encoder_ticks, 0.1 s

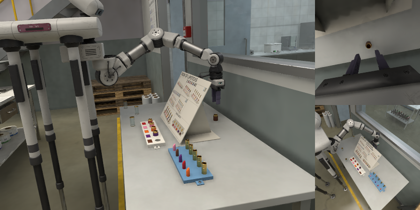R joints -18 123 126 82 48 66 136, 808 -147 113, 0 0 -100, 0 100 0, 44. Torso joints 652. Base. Camera 304 -1369 459, 14 95 -26, 98 -17 -7
1845,3451,3481,2983,2592,2795,3600,44,652,0,0,2048

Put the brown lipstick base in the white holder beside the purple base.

1844,3445,3479,2983,2598,2794,3597,44,651,0,0,2048
